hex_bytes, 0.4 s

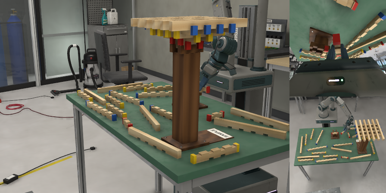R 250 381 1569, -44 87 23, -48 -1 -88, 17. Base. Camera 1293, 0 26 97, 100 1 0

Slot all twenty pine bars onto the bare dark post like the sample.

5FE4E68989BD7FFB25FFB800800800
